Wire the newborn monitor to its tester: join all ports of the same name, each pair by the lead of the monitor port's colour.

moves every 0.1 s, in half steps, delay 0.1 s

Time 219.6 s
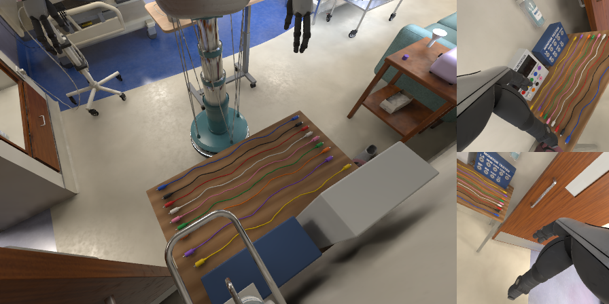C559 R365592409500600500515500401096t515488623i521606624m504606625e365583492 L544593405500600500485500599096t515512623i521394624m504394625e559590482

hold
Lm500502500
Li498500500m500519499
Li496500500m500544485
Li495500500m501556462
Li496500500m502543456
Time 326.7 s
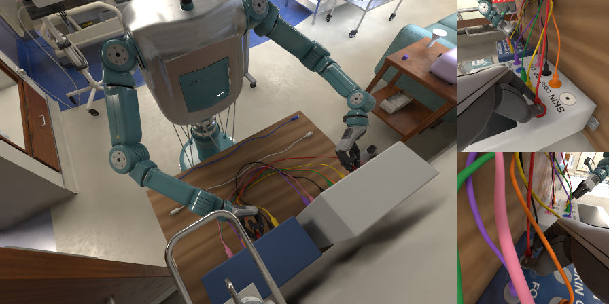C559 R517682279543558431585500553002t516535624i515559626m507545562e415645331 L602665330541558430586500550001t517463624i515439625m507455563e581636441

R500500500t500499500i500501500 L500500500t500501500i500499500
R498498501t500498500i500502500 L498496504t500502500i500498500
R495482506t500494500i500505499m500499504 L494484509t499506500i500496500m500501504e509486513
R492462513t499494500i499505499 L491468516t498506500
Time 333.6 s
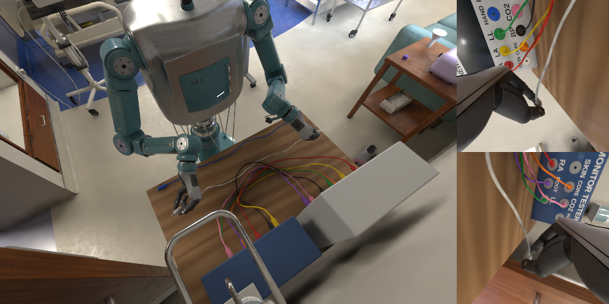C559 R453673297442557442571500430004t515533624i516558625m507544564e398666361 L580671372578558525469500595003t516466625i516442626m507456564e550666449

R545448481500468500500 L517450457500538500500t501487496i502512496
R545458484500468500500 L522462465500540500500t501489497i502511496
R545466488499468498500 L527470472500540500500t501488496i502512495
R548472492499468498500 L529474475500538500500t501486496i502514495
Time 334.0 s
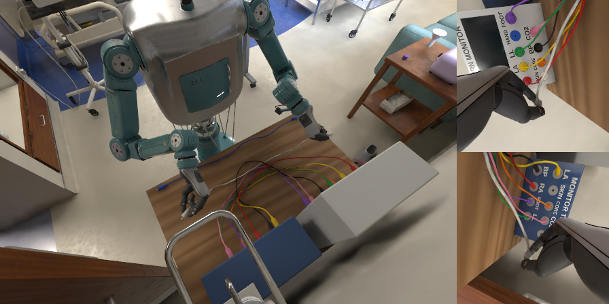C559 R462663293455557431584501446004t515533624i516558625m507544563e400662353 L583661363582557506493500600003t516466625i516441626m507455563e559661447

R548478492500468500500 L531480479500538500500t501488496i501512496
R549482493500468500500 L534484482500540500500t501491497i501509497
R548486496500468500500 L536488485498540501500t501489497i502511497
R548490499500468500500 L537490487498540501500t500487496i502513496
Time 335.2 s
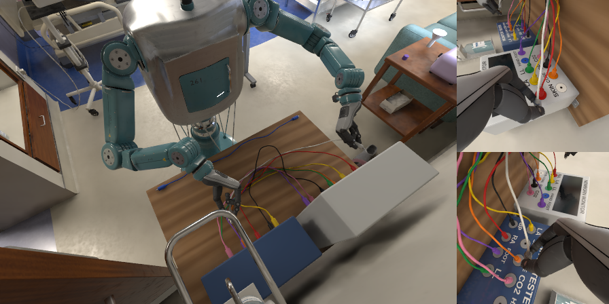C559 R497655290514557419599500517004t516533624i516559625m507545563e403651338 L606657349556558440573500568002t516465624i516442626m507455563e585630462

R548506496502468499500t500509498i501490497 L514594481498524501500t500491497i502510497
R545512496502468499500t501510497i502489496 L495598479499516498500
R535522491500472500500t500512496i502487495 L474582472501510497500t500490497
R527532486500476500500t501511497i502489496 L459554465t500491498
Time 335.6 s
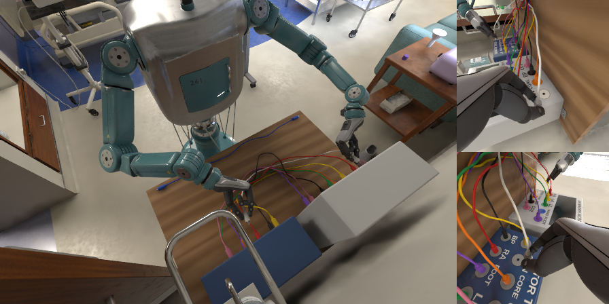C559 R508656289532557425592500540003t516533624i516558626m507545562e405646333 L609675345544557431584501554003t516466624i516441626m507455563e580639453

R519536482500484500500t500509497i501491497 L455526463500502500500
R514532481500490500500t500506498i501494498 L460508467
R510520483500494500500 L475502474
R509510484 L488500479
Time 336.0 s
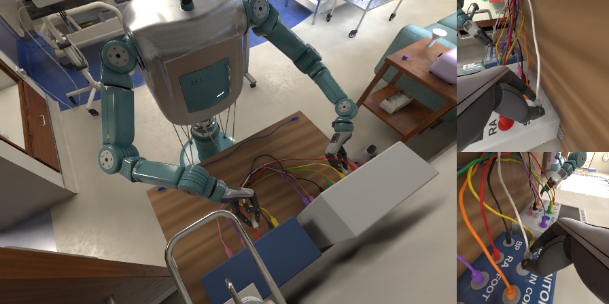C559 R513662286541557429586500550004t516533624i516558625m507545562e407644331 L601682338542557430586500552003t516466625i516441626m507455563e577644447

R506504491 L497500488
hold
hold
hold
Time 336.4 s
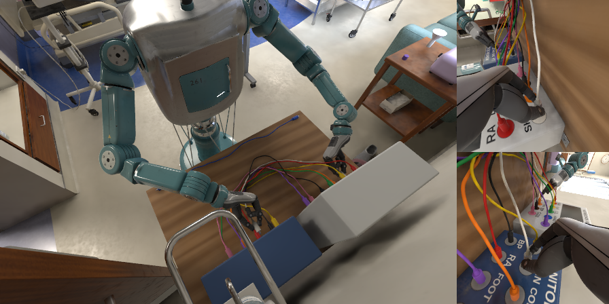C559 R514665284543557430585500552004t516533624i516558625m507545562e409643330 L599682334542557430586500552003t516466625i516441626m507455563e576644445

R502504496
R505506494 L501498497
R505504494 L502498496
R504502495 L503500493
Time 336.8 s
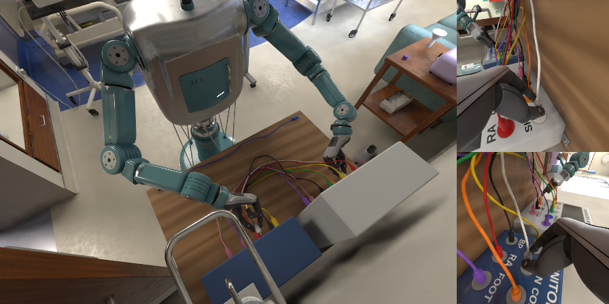C559 R515665283542557430585500552004t516533624i516558625m507545562e410643330 L599682334542557430586500552003t516466625i516441626m507455563e576644445

R503500493 L504500492
R504500492 L506500491
R504498492 L507500493
R504498492 L505500494
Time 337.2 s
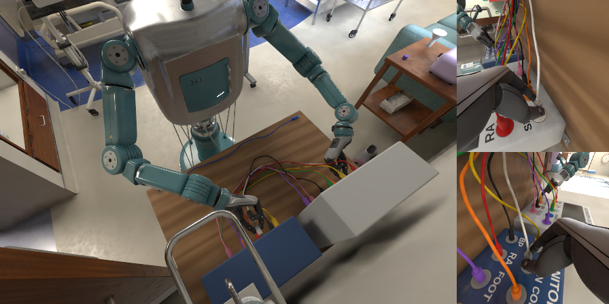C559 R516665282542557430586500552004t516533624i516558625m507545562e411643330 L600682333542557430586500552003t516466625i516441626m507455563e576644443

R502496492 L505498494
R502494492 L505498494
R502496492t500508498i501492498 Lt500490497i501512496
Rt500510497i501490497 Lt500488496i502514495
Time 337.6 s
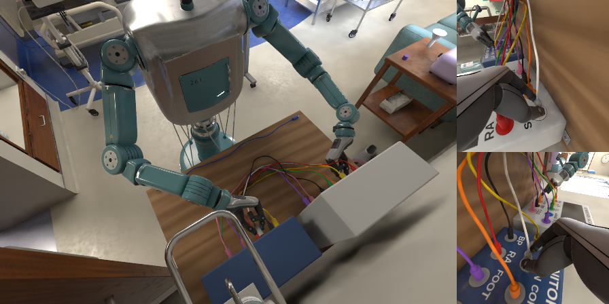C559 R516665281543557430585500552004t516533624i516559625m507545562e412642329 L600682332542557430586500551003t516466625i516441626m507455563e576644441

Rt500511497i502488496 Lt500486496i502515495
Rt500512496i502486495 Lt501484495i503517494
Rt501518494i504480492m500500501 L505500497t501479492i504522491
R500500490t502530486i506469484 Lt503467484i507534482m500500501
R499500488t504538480i508462477 L507500495t505458477i509542474
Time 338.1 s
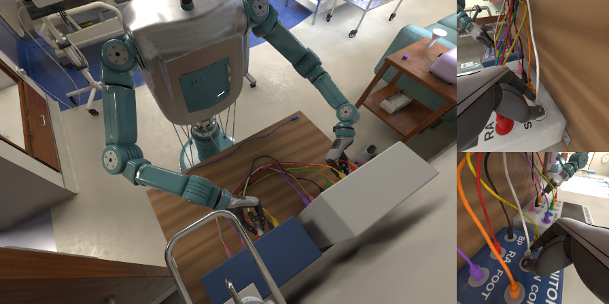C559 R516665281543558430585500552003t516534624i516558625m507545563e412642329 L600682332542557430586500551002t516466625i516442626m507455563e576644441

R502500489i506462476 L510500493t505459477
R503498486t506537480i507461476 L512498492i509542473m500500499
R503498483 L512498489
R505498482m500500499 L514498488t505460477i509543473
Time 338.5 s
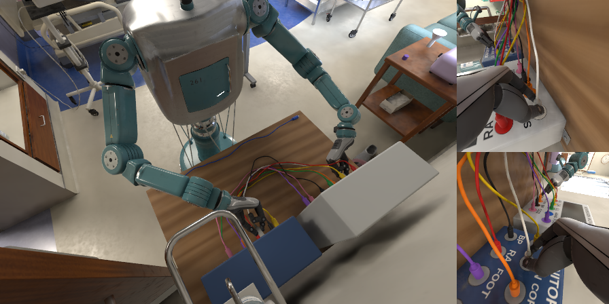C559 R516665280543558430585500552001t514536623i516558625m507545563e412641329 L601682331542558430586500551000t516464624i516441626m507455564e576644440

R505498479 L515498487
R504498478 L515498487
R503496479 L515498487
R505496475 L519498485
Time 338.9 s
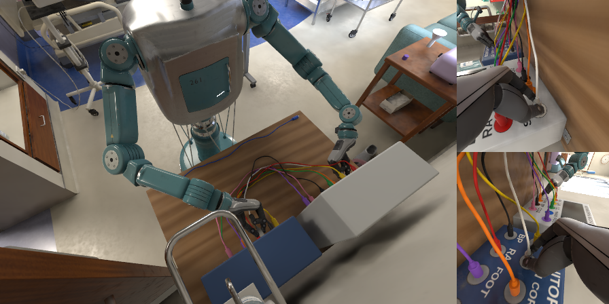C559 R517665279543558431585500553001t515536623i517558625m507545563e414641328 L602682330541558430586500551000t516463624i516441626m507455563e575644438

hold
L517498486499496498500
hold
hold
